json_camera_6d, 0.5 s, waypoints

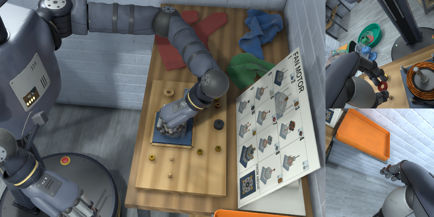R -196 213 822, 0 63 78, 92 30 -24, 96, tips 15 -12 123, 21 106 124, 4 106 125, -13 107 122, -28 104 102. L 30 59 1140, 1 64 77, 99 -11 8, 14, tips 15 -32 124, 24 -61 126, 6 -61 125, -10 -42 56, -22 -42 51. Camera 1049, 0 -63 -78
{"right": {"position": [-0.196, 0.213, 0.822], "rotation": [0.381, -0.718, 0.583, 0.924, 0.296, -0.240], "gripper": 0.096, "thumb": [0.015, -0.012, 0.123], "index": [0.021, 0.106, 0.124], "middle": [0.004, 0.106, 0.125], "ring": [-0.013, 0.107, 0.122], "little": [-0.028, 0.104, 0.102]}, "left": {"position": [0.030, 0.059, 1.140], "rotation": [-0.132, -0.764, 0.631, 0.991, -0.108, 0.076], "gripper": 0.014, "thumb": [0.015, -0.032, 0.124], "index": [0.024, -0.061, 0.126], "middle": [0.006, -0.061, 0.125], "ring": [-0.010, -0.042, 0.056], "little": [-0.022, -0.042, 0.051]}}

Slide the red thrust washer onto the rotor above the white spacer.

{"right": {"position": [-0.196, 0.213, 0.822], "rotation": [0.382, -0.717, 0.583, 0.924, 0.297, -0.241], "gripper": 0.096, "thumb": [0.015, -0.012, 0.123], "index": [0.021, 0.106, 0.124], "middle": [0.004, 0.106, 0.125], "ring": [-0.013, 0.107, 0.122], "little": [-0.028, 0.104, 0.102]}, "left": {"position": [0.035, -0.028, 1.152], "rotation": [-0.132, -0.767, 0.627, 0.991, -0.106, 0.078], "gripper": 0.000, "thumb": [0.016, -0.044, 0.121], "index": [0.023, -0.054, 0.124], "middle": [0.006, -0.057, 0.124], "ring": [-0.010, -0.042, 0.056], "little": [-0.022, -0.042, 0.051]}}
